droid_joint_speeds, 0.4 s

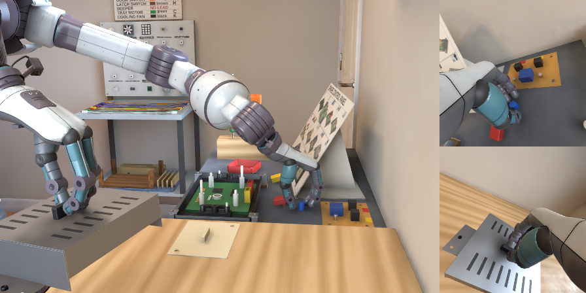R joints 78 97 -68 119 55 -52 57, 581 -578 203, 7 -1 -100, 94 -34 7, 4, tips 21 48 153, 33 72 154, 9 73 154. L joints 89 13 -90 63 33 -75 92, 911 21 -16, 4 2 -100, -86 -50 -5, 29, tips 22 -34 153, 34 -83 154, 9 -83 155. Torso joints 503. Base. Camera 910 -1203 448, -16 95 -25, 99 16 -2

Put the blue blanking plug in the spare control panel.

[0.00, 0.00, 0.00, 0.00, 0.00, 0.00, 0.00, 1.00, 0.000, 0.000, 0.000, 0.000, 0.000, 0.000, 0.000, 0.000, 0.000, 0.00, 0.00, 0.00, 0.00, 0.00, 0.00, 0.00, 0.84, 0.000, -0.013, 0.000, 0.001, 0.011, 0.000, 0.000, 0.013, 0.001, 0.000, 0.000, 0.000, 0.000]
